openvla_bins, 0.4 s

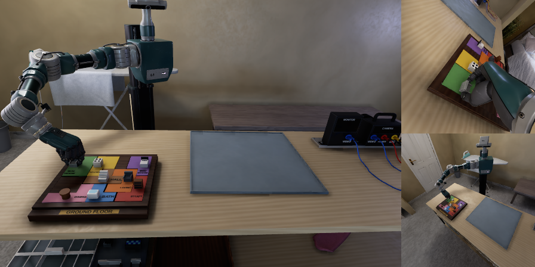R -443 97 824, -1 88 47, 100 -2 7, 12, tips 15 29 125, 15 67 126, 7 45 63, -10 43 56, -22 42 51. Base. Camera 531, 4 -89 -45

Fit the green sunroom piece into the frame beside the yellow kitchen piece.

128 124 128 128 128 128 48 128 123 128 128 133 128 128 128 129 128 127 130 128 128 129 128 128 128
